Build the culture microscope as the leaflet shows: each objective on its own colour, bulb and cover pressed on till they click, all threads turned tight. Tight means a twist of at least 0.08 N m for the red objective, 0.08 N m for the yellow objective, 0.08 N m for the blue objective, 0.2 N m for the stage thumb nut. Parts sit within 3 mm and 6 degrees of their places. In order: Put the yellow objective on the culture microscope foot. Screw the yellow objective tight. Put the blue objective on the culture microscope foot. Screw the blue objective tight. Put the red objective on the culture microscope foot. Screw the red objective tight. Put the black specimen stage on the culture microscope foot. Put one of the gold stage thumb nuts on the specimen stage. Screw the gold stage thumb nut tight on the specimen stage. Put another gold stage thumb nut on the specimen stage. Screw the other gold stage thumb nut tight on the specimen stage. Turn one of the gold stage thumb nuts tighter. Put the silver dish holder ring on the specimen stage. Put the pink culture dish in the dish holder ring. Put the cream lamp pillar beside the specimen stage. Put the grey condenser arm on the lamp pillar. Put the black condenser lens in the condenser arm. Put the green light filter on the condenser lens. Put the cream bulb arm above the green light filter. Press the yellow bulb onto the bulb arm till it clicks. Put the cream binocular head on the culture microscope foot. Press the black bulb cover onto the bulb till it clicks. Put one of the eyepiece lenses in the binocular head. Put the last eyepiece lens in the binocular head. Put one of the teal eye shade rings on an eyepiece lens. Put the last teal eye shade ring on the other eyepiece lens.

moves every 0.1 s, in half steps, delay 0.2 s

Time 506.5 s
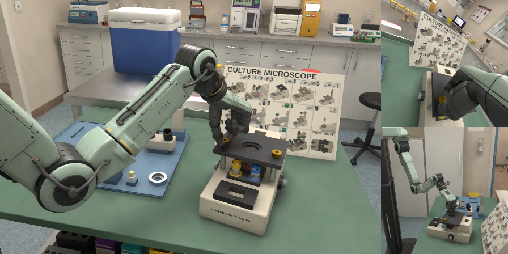C528 R525605426500600500580500560006t517539648i521575649m508552585r486549576e446587354

Rm500500496r500501497
hold
Rm500500496r500501497
hold
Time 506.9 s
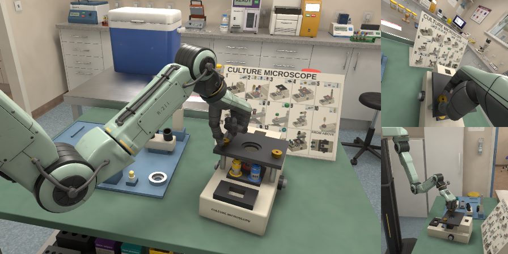C528 R525605426500600501580500560005t516540648i522576649m508552580r486549572e445587354

R500498500m500501498r500501497
hold
hold
hold
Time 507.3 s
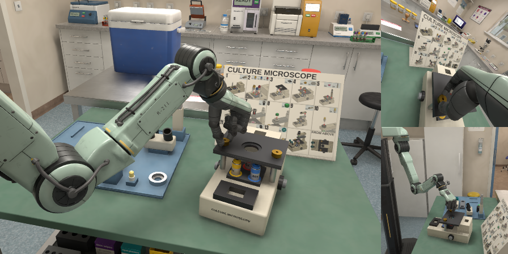C528 R525605426500600501580499560005t516540647i522576649m508553577r486550568e445587354

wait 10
R500498500
hold
hold
hold
hold
R500498500500502500500
R500498500500504500500
R500498500498508501500
R500498500498508501500
R500498500500508500500
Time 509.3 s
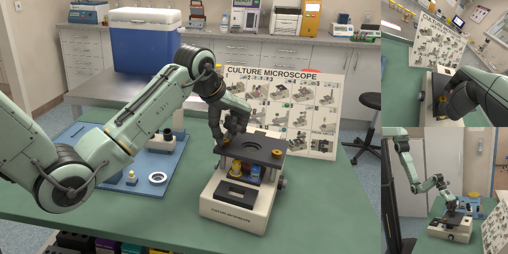C528 R525605426500600501581499559005t516540647i522576649m508553576r486551568e445588354

R500498500500508500500
R500498500500508500500
R500498500498508501500
R500498500498508501500
